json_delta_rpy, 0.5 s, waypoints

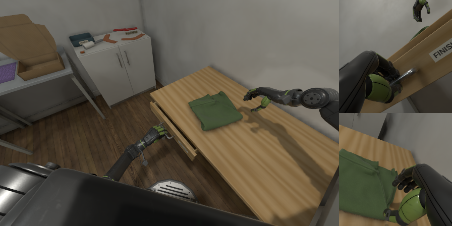R 561 -286 936, 9 23 -97, 89 41 18, 50, tips 15 14 124, 21 79 125, 4 79 125, -13 80 122, -27 81 110. L 430 118 704, 66 -58 -48, -35 33 -88, 0, tips 15 -40 123, 22 -55 124, 5 -55 124, -12 -56 122, -28 -56 109. Base. Head 13 53. Camera 95 15 1374, 59 13 -80, 22 -98 0

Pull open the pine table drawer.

{"right": {"position": {"x": -0.3, "y": 0.2, "z": 0.2}, "rotation": {"roll": -0.1, "pitch": -0.1, "yaw": 0.1}, "thumb": {"thumb_x": 0.0, "thumb_y": -0.2, "thumb_z": 0.0}, "index": {"index_x": 0.0, "index_y": -0.4, "index_z": 0.0}, "middle": {"middle_x": 0.0, "middle_y": 0.1, "middle_z": 0.0}, "ring": {"ring_x": 0.1, "ring_y": -0.6, "ring_z": 0.0}, "little": {"little_x": 0.0, "little_y": -0.6, "little_z": 0.0}}, "left": {"position": {"x": -49.3, "y": 43.3, "z": 1.2}, "rotation": {"roll": -0.2, "pitch": 0.2, "yaw": 0.1}, "thumb": {"thumb_x": 2.8, "thumb_y": -24.0, "thumb_z": -11.5}, "index": {"index_x": -1.8, "index_y": 10.8, "index_z": -5.4}, "middle": {"middle_x": -0.3, "middle_y": 4.2, "middle_z": -2.2}, "ring": {"ring_x": 0.2, "ring_y": 4.4, "ring_z": -1.9}, "little": {"little_x": 0.1, "little_y": 1.6, "little_z": -0.4}}}
